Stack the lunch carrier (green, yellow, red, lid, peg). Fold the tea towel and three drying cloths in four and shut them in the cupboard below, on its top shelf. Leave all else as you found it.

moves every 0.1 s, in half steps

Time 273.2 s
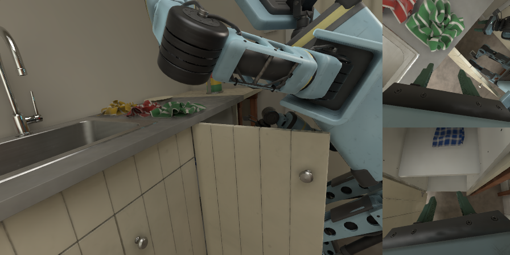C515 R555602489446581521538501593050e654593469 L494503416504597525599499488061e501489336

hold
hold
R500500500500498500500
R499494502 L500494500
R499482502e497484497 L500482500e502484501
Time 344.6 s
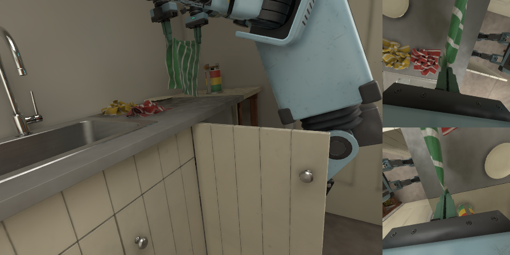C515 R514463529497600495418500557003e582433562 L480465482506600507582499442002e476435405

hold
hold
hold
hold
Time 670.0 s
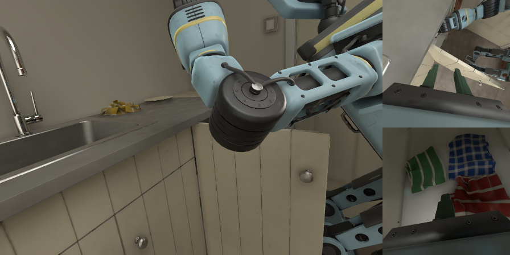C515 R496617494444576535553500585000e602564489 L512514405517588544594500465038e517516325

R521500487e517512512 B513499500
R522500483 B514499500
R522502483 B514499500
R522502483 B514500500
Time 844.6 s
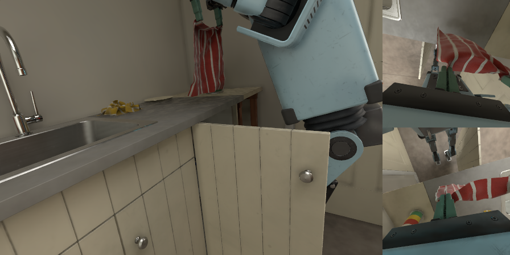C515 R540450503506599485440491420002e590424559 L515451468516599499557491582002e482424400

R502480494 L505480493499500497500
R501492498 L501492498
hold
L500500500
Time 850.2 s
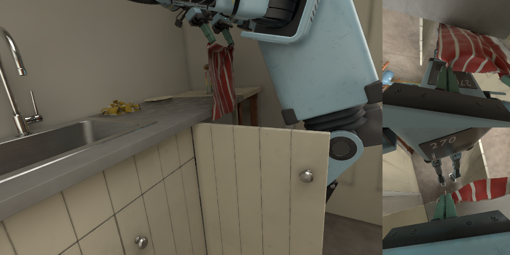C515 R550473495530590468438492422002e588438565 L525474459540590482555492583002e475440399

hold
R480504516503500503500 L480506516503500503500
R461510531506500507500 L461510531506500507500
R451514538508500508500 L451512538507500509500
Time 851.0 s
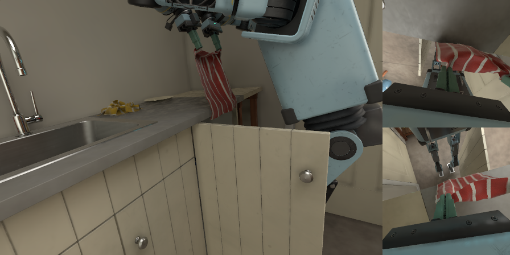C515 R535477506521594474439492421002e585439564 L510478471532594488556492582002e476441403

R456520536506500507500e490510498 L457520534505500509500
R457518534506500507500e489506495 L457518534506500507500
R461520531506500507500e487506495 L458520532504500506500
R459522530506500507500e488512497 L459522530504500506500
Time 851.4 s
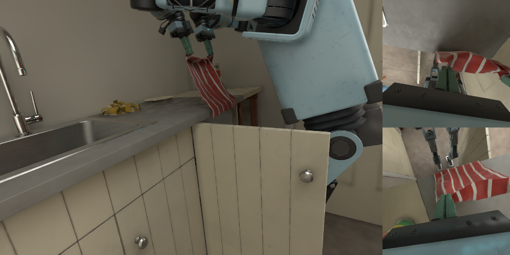C515 R526481513517596478440492421002e583442563 L501482478527596491556492582002e476443407

R458520532504500506500e490512498 L461520531506500507500
R460522533504500506500e486512496 L460520533506500507500
R460520533506500507500e487508495 L460520533504500506500
R460522533506500507500e488504493 L460522533504500506500
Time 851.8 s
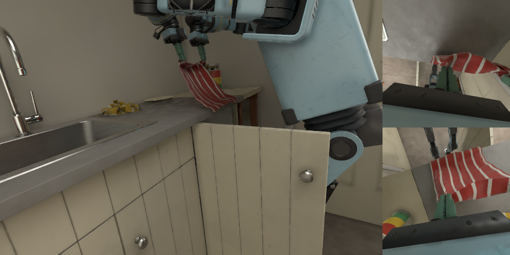C515 R517486520512597481440492420002e580444562 L492487485522597494557492582002e477445412

R460522533505500509500 L458520532506498507500
R461524529505500509500 L461524529507498509500
R464526528507500509500 L462528527507500509500
R464526528507498509500 L464524528507500509500
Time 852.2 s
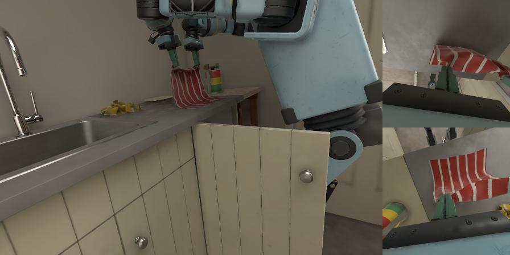C515 R508491527506599485440491420002e577446561 L483492491517599499557491582002e478447415

R464526528507500509500 L466526529507500509500
R464528528507500509500 L464528528507500509500
R467526527507500509500 L464526528507500509500
R469524526507500509500 L467522525507500509500
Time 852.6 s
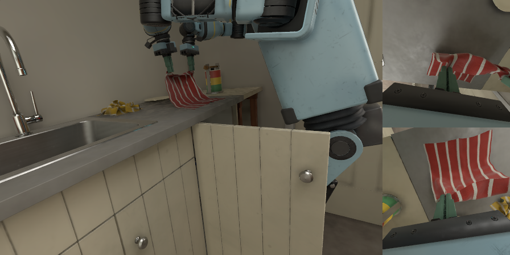C515 R501497533499599489441491420002e575449560 L475498498510599503558491581002e479450419

R474522521508500508500e489504495 L474520521505500509500
R481514514e493498495 L483514514504500506500e501500507
R490506509503500503500 L490508509
hold
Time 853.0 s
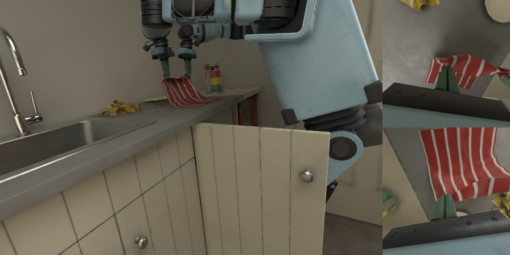C515 R496500537495600493441492419002e573450560 L471501501506600506558492581002e479451421

R500502500
L500500500502500501500
L498500499
hold
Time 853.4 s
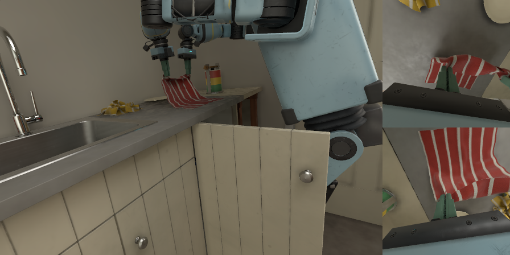C515 R496500537495600493441492419002e573450560 L471501501505600507558491581002e479451421

hold
hold
R503500499 L503502497
R504500495 L506502496
R511502489501500503500 L512502492501500503500
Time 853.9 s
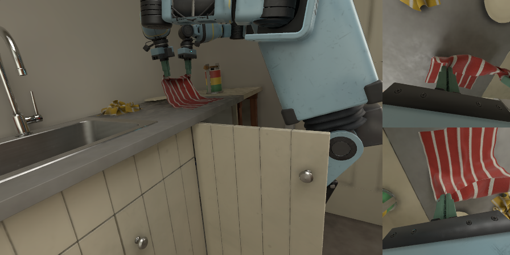C515 R497500536495600493441492419002e574450560 L472501501505600507558491581002e479451420

R520502484503500503500 L517502486503502503500
R526504481503502503500 L521504481503502503500
R526504479502502505500 L524504480503502503500
R526506479502502505500 L525506478505502504500
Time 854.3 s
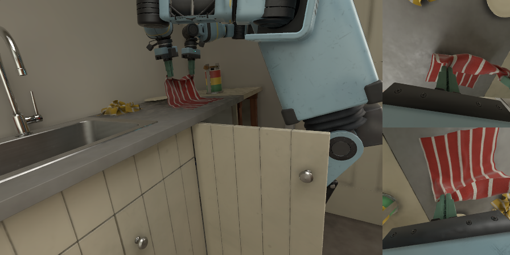C515 R502501532492600495441491420002e578450563 L476502497502600509559491580002e477451415

R526506479505500504500 L526506479505502504500
R527508477505500504500 L526510479502502505500
R527512477503502503500 L525512478502502505500e494496478
R528516479503502503500 L524516480503500503500e495496476
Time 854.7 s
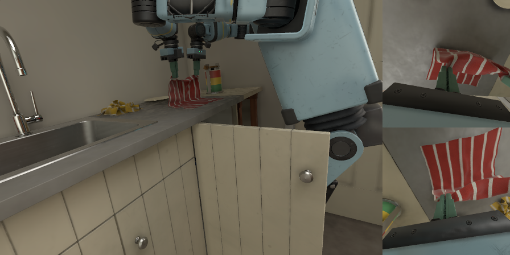C515 R507503527488599498440492420002e582450565 L482504492498599512561492579002e475451409

R526516479502500505500 L524516480505500504500
R527518477502500505500 L526518481503502503500
R526520479503502503500 L524518480503502503500
R524520480e506496502 L523518482
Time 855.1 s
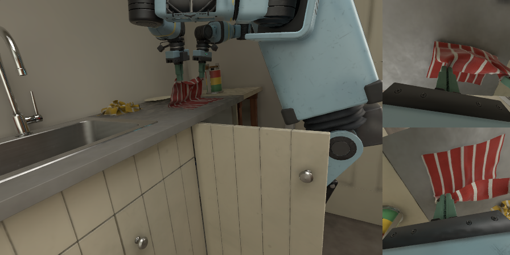C515 R513506523485599500440491420002e585451567 L486507488496599514561491578002e474452404

R523520482e506498502 L520522483
R520520483 L520524483
R520522484 L520522484
R520524484 L520522484
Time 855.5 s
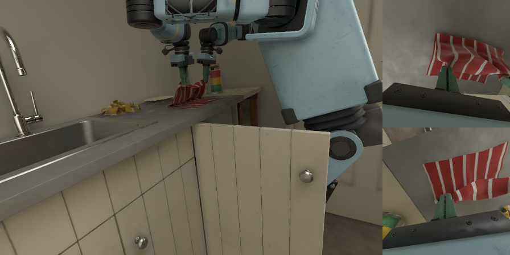C515 R518512519484599501440491421002e586452567 L492513484495599515562491578002e473454402

R520522483 L520522484
R520522484 L520524484
R520522484 L518524484
R517524486 L517524486
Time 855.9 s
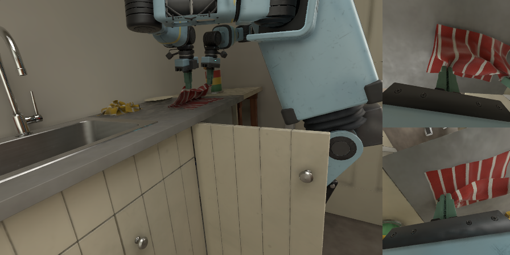C515 R522517516484599501440491421002e586454568 L496518481495599515562491578002e472456400

R516526487 L516524487
R515526489499500497500 L515524489498500499500
R514524488 L514526488
R514526487 L514526488499500497500e500506500
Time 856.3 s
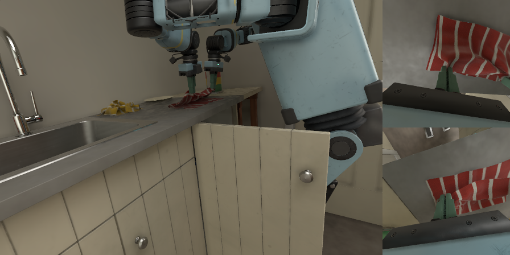C515 R525522513485599501439491421002e586457568 L499522478496599514562491578002e472459399

R514526488498500499500 L514524488499500497500
R513522490 L513522490
R513518490499500497500 L512520492498500499500
R509514493 L508514492
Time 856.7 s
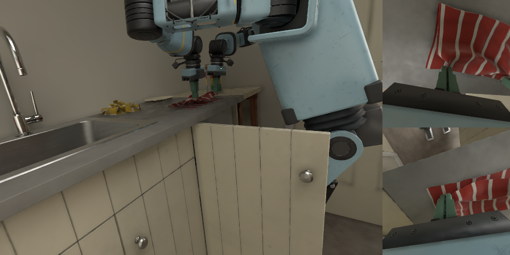C515 R529527511486599500439491421002e586460568 L502528476497599513561491578002e472461399

R503508497 L504508495
hold
hold
hold
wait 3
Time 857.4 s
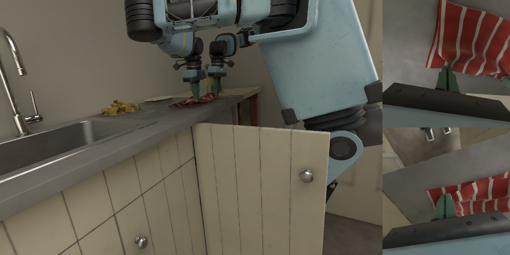C515 R529528510487599500439492421002e585460568 L503529475497599513561492578002e472461399

R503508499500500496500 L503508499496500500500
R507514499501500492500 L504518495494500499500
R507518499502500490500 L507522494491500501500
R504518500502500490500e484498491 L505520493491500501500
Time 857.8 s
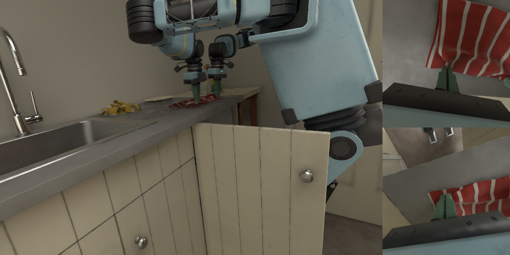C515 R530531510491600500439495421002e584462567 L504532474497600509561495579002e472463401

R506516501504500491500 L505520493491500501500
R507514499503500493510 L505518493491500501510
R506510501501500494506 L502512494495500502506
R505504504499500497504 L498504495499500502510
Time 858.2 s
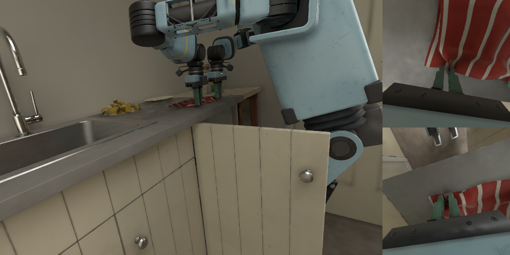C515 R531534510498600502439500421012e581462566 L505536473496600503561500579012e473464404

R504500506500500500500 L496500494500500500500
R504500506502500501509 L496500494500500500510
R504500506 L496500494
R504500506500500500507 L494500493500500500507
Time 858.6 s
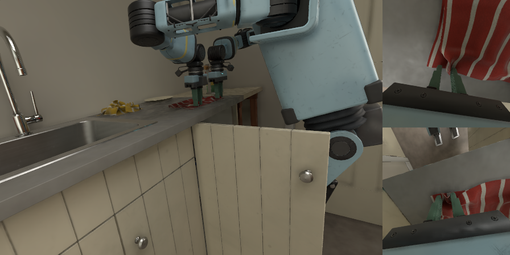C515 R532534511497600503439500421022e583462567 L504536472496600503561500579022e472464402

R506500507 L494500493
R506500507500500500507 L496500494500500500508
R504500506 L495500496
R504500506500500500508 L493500495500500500507
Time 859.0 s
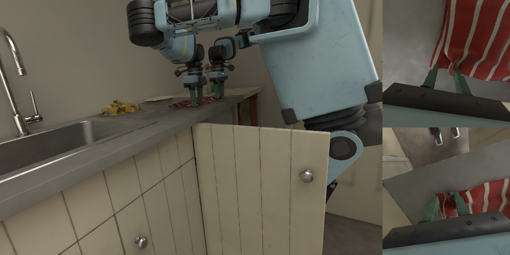C515 R533534513497600502439500421036e584462568 L503536471496600503561500579037e472464401

R504502506 L494500493
R505502504 L496500494
R503500503
hold
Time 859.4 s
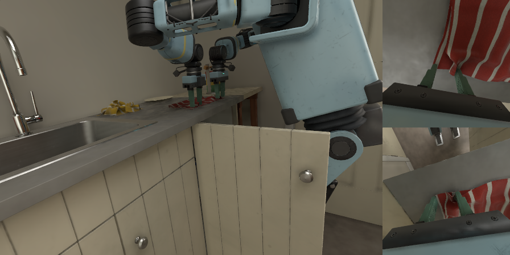C515 R534534514497600502439500421044e586462568 L502536469496600503561500579044e472464399

R500500500
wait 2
R500498500 L500498500
R500492500 L500494500500500500503
R500484500 L500486500
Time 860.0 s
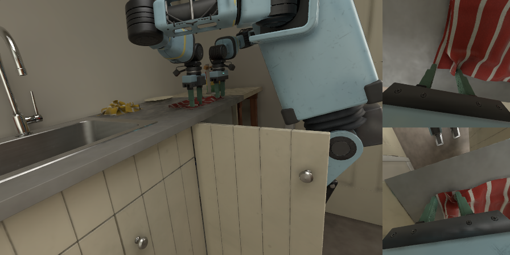C515 R534533514497600502439500421044e586461568 L502535469496600503561500579047e472464399

R500476500500500500504 L499478497
R499470502 L499472497
R501468503 L499470497500500500503
R496470505498500499500 L500468500
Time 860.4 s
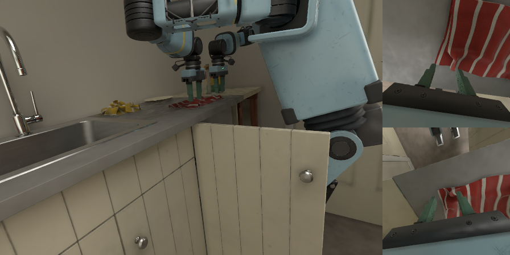C515 R534527514497600502439500421048e587458569 L501530469496600503561500579050e472461398

R488472508497500497507 L501470503502500501505e502476501
R471474516497500497500 L505474509503500503500
R457476523496500494505 L508478512504500506506
R446480529493500491500 L511480515506500507500
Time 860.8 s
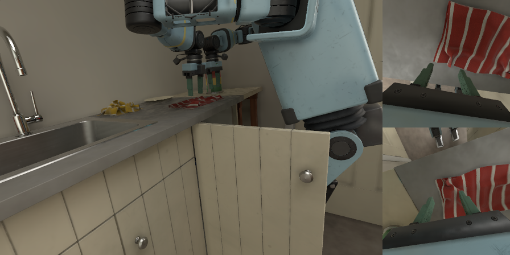C515 R527521518502600499439500421060e585456568 L503523471493600506561500579061e472456399

R441482531493500491506e471494486 L511480520505500509505
R438484528493502491500e465494481 L512482523507500509500
R439486522492500492500e460500476 L517486527508500508500
R436492507494500493500e452504469 L522488535507500509500
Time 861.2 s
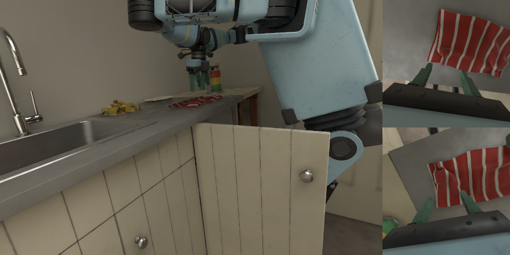C515 R514517523509599493439500421067e578456564 L506520476486598511561500579066e473454404

R437502495494500493500e445508461 L525496543509500510500
R438506487496500494500 L527500549509500510500
R441508479497500497500 L527504549507500509500
R452512471497500497500 L526510546507500509500
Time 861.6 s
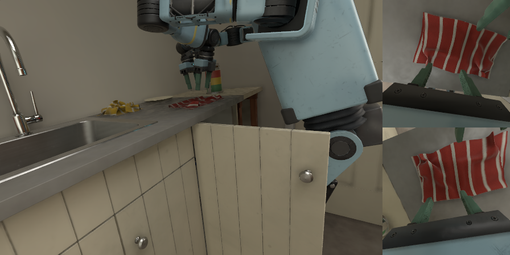C515 R501519519514599490439500421067e566458554 L512520487479596516561500579066e477453416

R464514467 L521516542508500508500
R473516467 L518518534506500507500
R481516468 L514518528506500507500
R488510477 L509512519
